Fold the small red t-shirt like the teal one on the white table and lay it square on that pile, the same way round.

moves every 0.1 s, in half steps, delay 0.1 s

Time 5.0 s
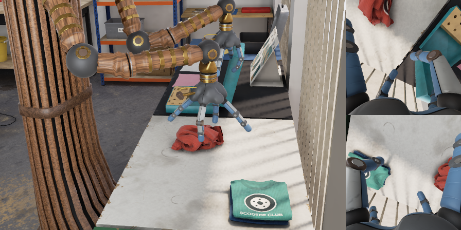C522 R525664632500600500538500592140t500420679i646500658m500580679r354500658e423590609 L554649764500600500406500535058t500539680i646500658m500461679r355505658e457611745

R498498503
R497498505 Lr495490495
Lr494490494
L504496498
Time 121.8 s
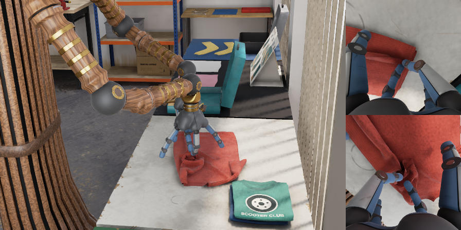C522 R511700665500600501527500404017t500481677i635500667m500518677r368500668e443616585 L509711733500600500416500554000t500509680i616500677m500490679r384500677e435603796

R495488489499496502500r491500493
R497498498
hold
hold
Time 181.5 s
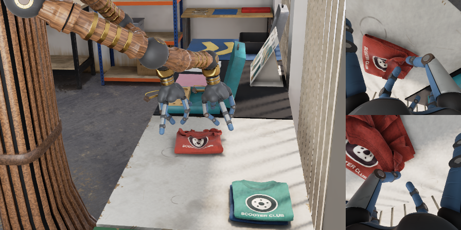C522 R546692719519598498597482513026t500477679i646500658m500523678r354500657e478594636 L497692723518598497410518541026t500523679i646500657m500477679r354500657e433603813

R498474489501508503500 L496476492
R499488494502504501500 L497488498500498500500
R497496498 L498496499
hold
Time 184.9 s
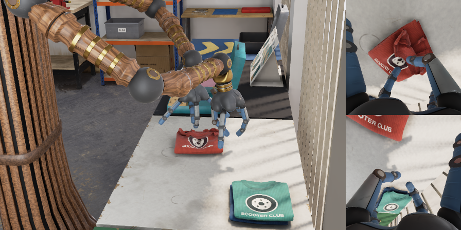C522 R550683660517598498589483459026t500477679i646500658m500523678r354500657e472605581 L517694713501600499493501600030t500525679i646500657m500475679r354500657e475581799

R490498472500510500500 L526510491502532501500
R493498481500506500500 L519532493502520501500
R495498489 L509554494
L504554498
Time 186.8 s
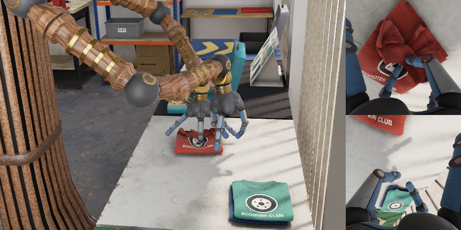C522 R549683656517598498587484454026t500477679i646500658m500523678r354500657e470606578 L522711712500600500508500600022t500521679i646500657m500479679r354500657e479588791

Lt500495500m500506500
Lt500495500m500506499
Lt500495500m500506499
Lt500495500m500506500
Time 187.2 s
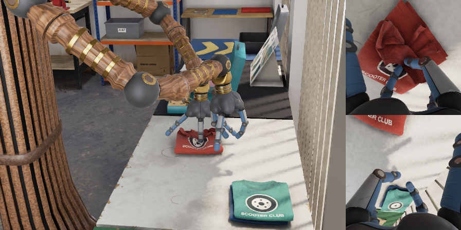C522 R549683656517598498587484454026t500477679i646500658m500523678r354500657e470606577 L522711712500600500508500600010t500515679i646500657m500485679r354500657e479588791

Lt500495500m500505500
Lt500495500m500505500
Lt500495500m500506500
Lt500495500m500507501
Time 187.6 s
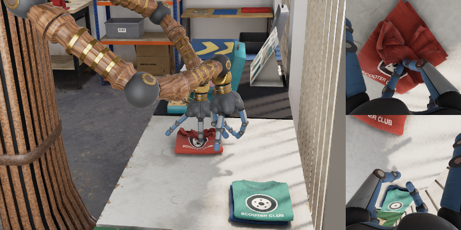C522 R549683656517598498587484454026t500477679i646500658m500523678r354500657e470606577 L522711712500600500508500600001t500510680i646500657m500490680r354500657e479588791

Lt500494499m500508500
Lt500491500m500509499
Lt500488496i499500501m500515493r501500501
Lt500478485i494500505m500535479r505500504
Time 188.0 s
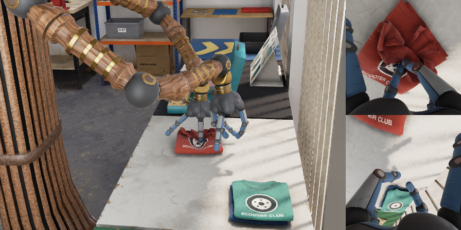C522 R549683656517598498587484454026t500477679i646500658m500523678r354500657e470606577 L522711712500600500508500600000t500507682i646500657m500490683r354500658e479588791

Lt500468474i493500506m500552462r507500506
Lt500466472i492500506m500555456r508500506
Lt500469475i492500506r508500506
Li492500506r508500506
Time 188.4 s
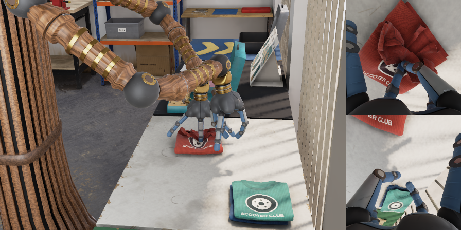C522 R549683656517598498587484454026t500477679i646500658m500523678r354500657e470606578 L522711712500600500508500600000t500505679i637500664m500494682r363500664e479588791

Li492500505r508500505
Lt500468475i492500505r508500505
Li492500505r508500505
Li492500505r508500505
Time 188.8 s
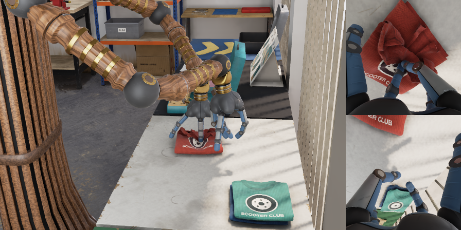C522 R549683656517598498587484454026t500477679i646500658m500523678r354500657e470606578 L522711712500600500508500600000t500505679i628500670m500494682r372500671e479588791

Li491500505r509500505
Li491500504r508500504
Li493500503r506500503
Lr505500502
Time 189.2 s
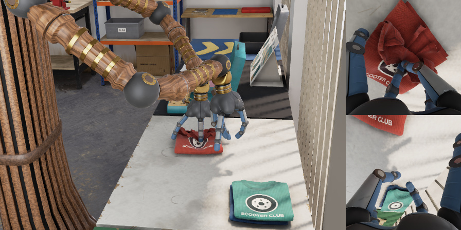C522 R549683656517598498587484454026t500477679i646500658m500523678r354500657e470606578 L522711712500600500508500600000t500505679i617500676m500494682r382500676e479588791

Li498500501
hold
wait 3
L499492502497500501500
L498482506493500500500
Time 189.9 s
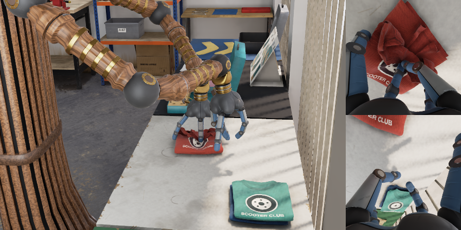C522 R549683656517598498587484454026t500477679i646500658m500523678r354500657e470606578 L522711712499600499508501600000t500505679i616500677m500494682r385500677e479588791

L498474511490500501500e490482525
L499468512487500501500e487480530
L501464513486500503500
L498466513484500502500
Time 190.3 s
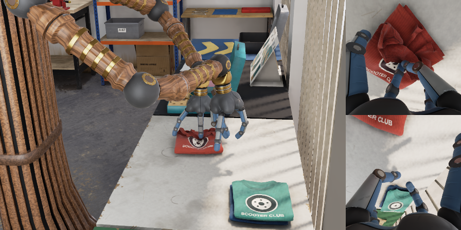C522 R549683656517598498587484454026t500477679i646500658m500523678r354500657e470606577 L523706714499600491508509599000t500505679i616500677m500493682r385500677e475584799

L500472522484500502500
L500480529486500503500
L500484532486500503500t500501499i504500498m500503498r495500498
L500486532486500503500t500501500i515500492m500501497r484500492
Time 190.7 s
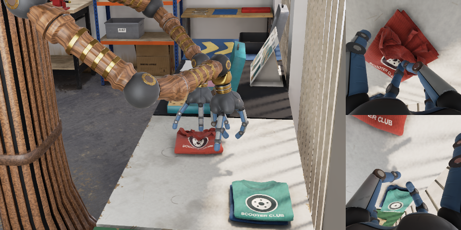C522 R549683656517598498587484454026t500477679i646500658m500523678r354500657e470606577 L523700719498598481508520598000t500505679i616500677m500493682r385500677e467582807

L501488527487500501500i521500488m500500496r479500488
L499490519492500502500t500492495i510500495m500513489r491500495
L500494507t500493495i491500505m500513491r508500504
Lt500496497i492500505m500510494r508500505
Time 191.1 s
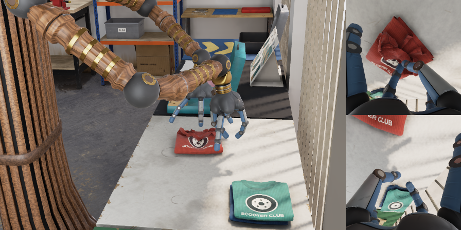C522 R549683656517598498587484454026t500477679i646500658m500523678r354500657e470606577 L523698724496596473507528596000t500506678i633500668m500491680r368500668e462582811

Lt500499499i492500505m500506496r508500505
Li498500501r502500501
Li502500499r498500499
L496498499498500499500i505500497r495500497
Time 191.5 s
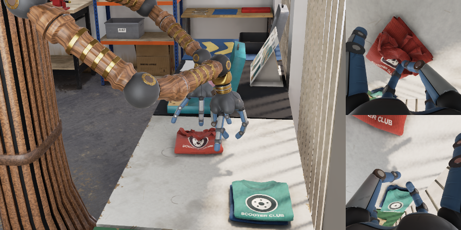C522 R549683656517598498587484454026t500477679i646500658m500523678r354500657e470606577 L524698724496596473507527596000t500506678i623500674m500491680r377500674e462582810

L496498499500496500500t500500499i507500496m500504497r493500496
L494496498503488499500t500508500i512500493m500496499r488500492
L492494494503480499500t500518502i516500489m500486500r484500489
L487494491503472499500t500519502i514500489m500484500r485500488e493504503
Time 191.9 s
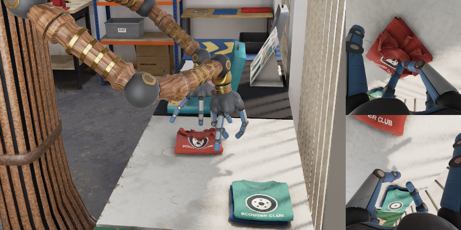C522 R549683656517598498587484454026t500477679i646500658m500523678r354500657e470606577 L523698724498596473502527596001t500510678i634500668m500490679r368500668e461582811

L485494490504466501500t500512500i507500494r490500491
L486492493504464501500t500504499i505500496
L486492493504464501500t500500499m500498500r497500497
L486492493506464499500r497500497
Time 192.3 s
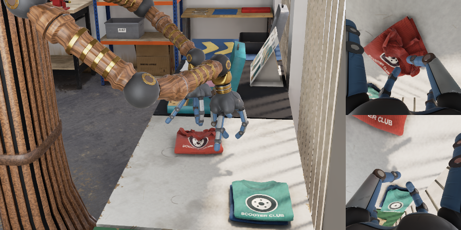C522 R549683656517598498587484454026t500477679i646500658m500523678r354500657e470606577 L521697723504597476477524594031t500525679i643500661m500475679r359500662e457584813

L486494493506464499500t500499500i502500498r497500497
L486494493504464501500m500501500r497500497
L485494490504464501500i501500499r497500498
L485494490506464499500t500499500
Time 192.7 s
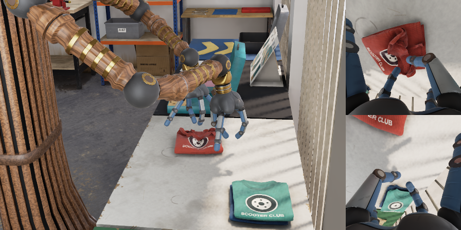C522 R549683656517598498587484454026t500477679i646500658m500523678r354500657e470606577 L518696722510598482452521585030t500525679i645500658m500475679r361500664e452590813

L486494493506464499500r495500496
L486494493504466501500r495500495e493524488
L487494491504466501500r496500496
L485494490504464501500r497500497
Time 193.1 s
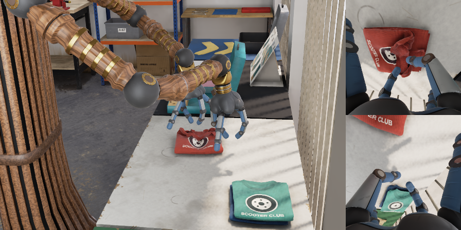C522 R549683656517598498587484454026t500477679i646500658m500523678r354500657e470606577 L516695721514598488430518570028t500524678i646500658m500476679r357500660e449596811

L485496490503464499500r495500496
L486500493501464496500
L486502493497466493500
L484504492496466492500r499500499
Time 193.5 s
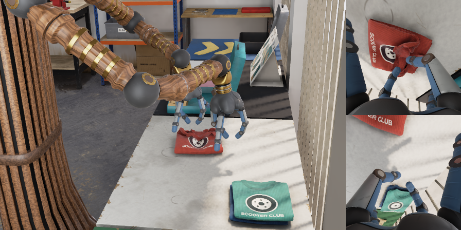C522 R549683656517598498587484454026t500477679i646500658m500523678r354500657e470606577 L513695719518598493414519548028t500524678i646500658m500476679r354500658e443605808

L484504492496464492500
L484504492497464493500
L484504492496466495500
L484504492496466495500
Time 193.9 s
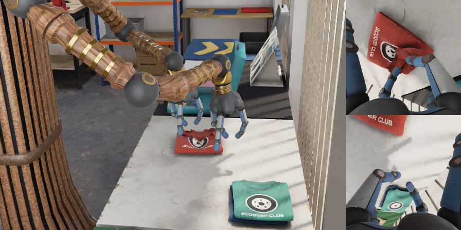C522 R549683656517598498587484454026t500477679i646500658m500523678r354500657e470606578 L510696718524597496406524523028t500524678i646500658m500476679r354500657e433614805

R498498499 L484502492497464493500
L484504492497464493500
L484504492497466493500
L485504490497466493500
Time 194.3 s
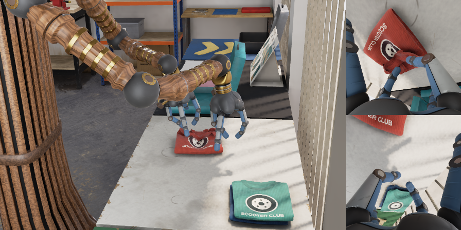C522 R549683656517598498587484454026t500477679i646500658m500523678r354500657e470606578 L508697716529596500404529496028t500524678i646500658m500476679r354500657e424622799

L485504490497464493500
L484502492496464492500
L486502493496470495500
L490502493498476496500
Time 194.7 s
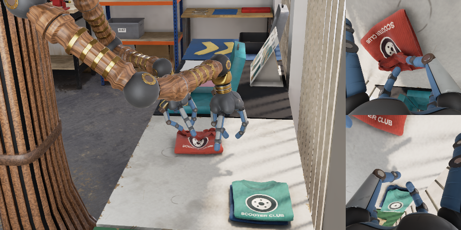C522 R549683656517598498587484454026t500477679i646500658m500523678r354500657e470606578 L505698715533594505411533470028t500524678i646500658m500476679r354500657e417629793

L493502496499486497500
L495500497501494498500
hold
hold
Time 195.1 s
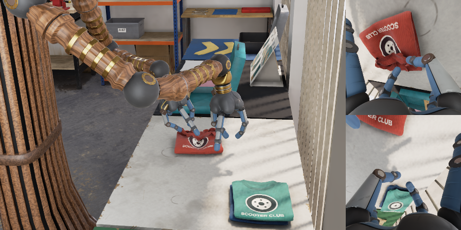C522 R549683656517598498587484454026t500477679i646500658m500523678r354500657e470606578 L504698714534594508414534461028t500524678i646500658m500476679r354500657e416631790

hold
hold
hold
L497498501
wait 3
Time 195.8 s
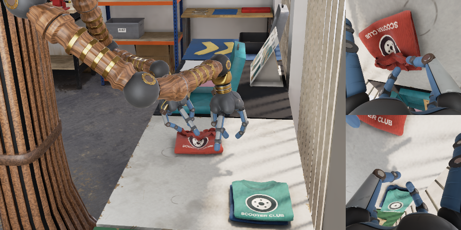C522 R549683656517598498587484454026t500477679i646500658m500523678r354500657e470606578 L504698715534594508414534462028t500524678i646500658m500476679r354500657e416631791

L498506499
L498514499
L498522499
L498526499
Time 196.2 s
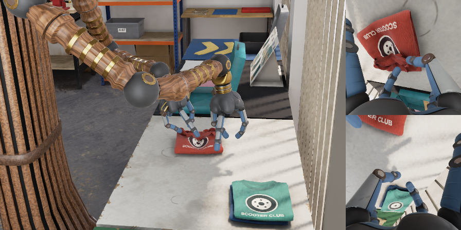C522 R549683656517598498587484454026t500477679i646500658m500523678r354500657e470606578 L504701715534594508414534462028t500524678i646500658m500476679r354500657e416631790

L496528499e504498501
L496528499e518490510
L498524499e525486512
L498516499e522488510
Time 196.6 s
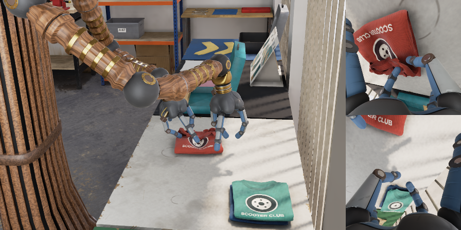C522 R549683656517598498587484454026t500477679i646500658m500523678r354500657e470606578 L504708715534594508414534462028t500524678i646500658m500476679r354500657e418629792

L498506499e513494506
hold
hold
hold
hold
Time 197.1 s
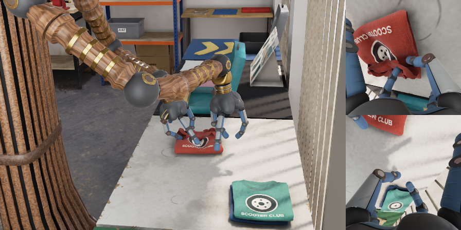C522 R549683656517598498587484454026t500477679i646500658m500523678r354500657e470606578 L504708715534594508414534462028t500524678i646500658m500476679r354500657e420628793

Lt500496500m500505500
hold
Lt500496501m500505500
Lt500496500m500506499
Lt500495500m500506500
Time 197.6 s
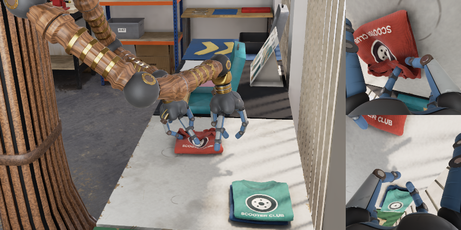C522 R549683656517598498587484454026t500477679i646500658m500523678r354500657e470606578 L504708715534594508414534462019t500520679i646500658m500480679r354500657e420628793

Lt500495500
Lt500495500m500505500
Lt500495500m500506500
Lt500495500m500506500
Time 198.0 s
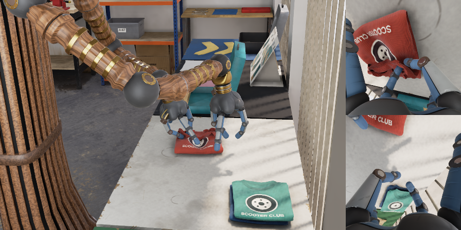C522 R549683656517598498587484454026t500477679i646500658m500523678r354500657e470606578 L504708715534594508414534462008t500513679i646500658m500486679r354500657e420628793

Lt500495500m500506499
Lt500495500m500508501
Lt500494499m500508500
Lt500492500m500509499
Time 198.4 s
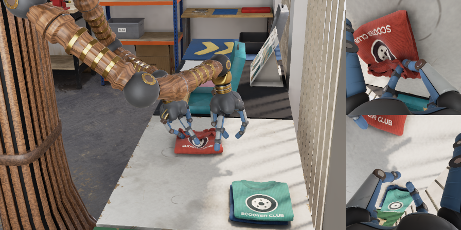C522 R549683656517598498587484454026t500477679i646500658m500523678r354500657e470606578 L504708715534594508414534462000t500510680i646500658m500490683r354500657e420628793

Lt500488497i499500500m500514493r501500501
Lt500478486i495500505m500535480r505500504
Lt500468475i492500506m500553462r507500506
Lt500465471i492500506m500558454r508500506
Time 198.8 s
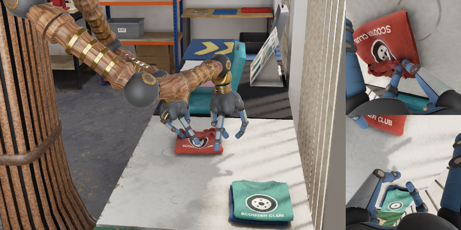C522 R549683656517598498587484454026t500477679i646500658m500523678r354500657e470606578 L504708715534594508414534462000t500509682i644500660m500490684r357500660e420628793

Li492500506r508500506
Li492500506r508500506
Li492500505m500554456r508500505
Li492500505r508500505
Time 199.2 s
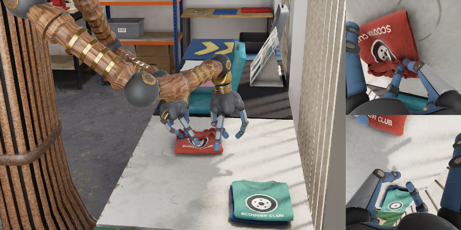C522 R549683656517598498587484454026t500477679i646500658m500523678r354500657e470606578 L504708715534594508414534462000t500510682i633500667m500492683r366500667e420628793

Li492500505r508500505
Li492500505r508500505
Li491500505r509500505
Li492500504r508500504
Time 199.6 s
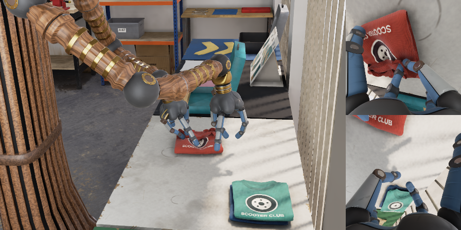C522 R549683656517598498587484454026t500477679i646500658m500523678r354500657e470606578 L504708715534594508414534462000t500510682i624500673m500493683r375500673e420628793

Li494500503r506500503
Li496500502r505500502
hold
hold
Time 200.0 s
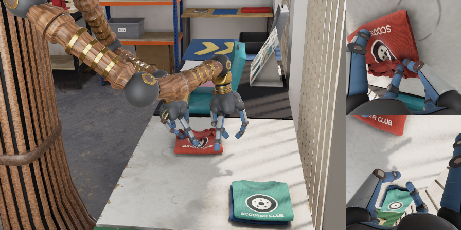C522 R549683656517598498587484454026t500477679i646500658m500523678r354500657e470606578 L504708715534594508414534462000t500510682i616500677m500493683r384500677e420628793

L499492502499498502500
L499486504496494502500
L501478510496490502500
L501470513495488504500
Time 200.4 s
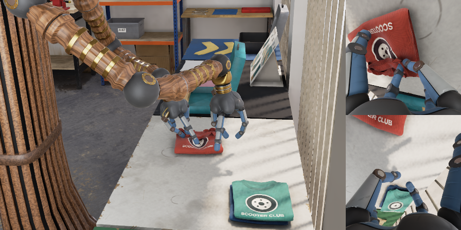C522 R549683656517598498587484454026t500477679i646500658m500523678r354500657e470606578 L504706716532594507416532457000t500510682i616500677m500493683r385500677e419628793

L502470516496488507500
L502472518496486507500
L504478522496484507500
L505482528497482508500
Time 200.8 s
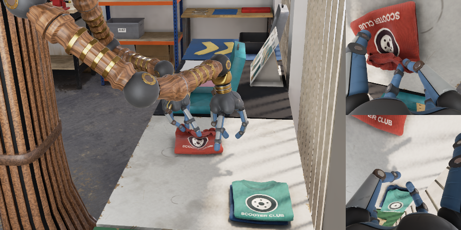C522 R549683656517598498587484454026t500477679i646500658m500523678r354500657e470606578 L505700721527596507419526447000t500510682i616500677m500493683r385500677e417629793

L504486529497480508500
L504488529498480506500
L504494529498480506500
L503500528500480507500
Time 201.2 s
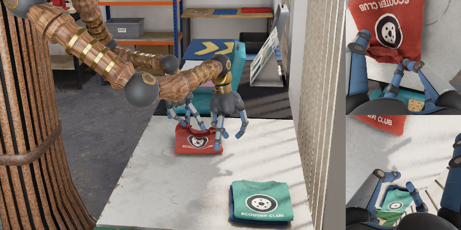C522 R549683656517598498587484454026t500477679i646500658m500523678r354500657e470606578 L506698727520598508427520435000t500510682i616500677m500493683r385500677e415630792

L504504529501480506500
L503508528502482504500
L502506516503488502500
hold
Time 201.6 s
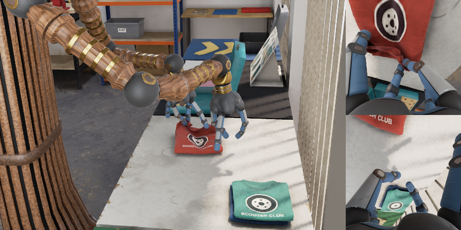C522 R549683656517598498587484454026t500477679i646500658m500523678r354500657e470606578 L507700733516598511435519427000t500510682i616500677m500493683r385500677e414631790

hold
hold
hold
L497498501
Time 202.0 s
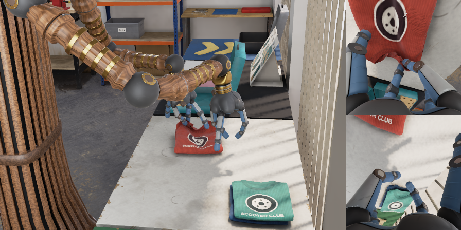C522 R549683656517598498587484454026t500477679i646500658m500523678r354500657e470606578 L507700733515598512435519427000t500510682i616500677m500493683r385500677e414632790

hold
hold
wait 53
L499500502498498499500e508494506
L498504506498496499500e511488512
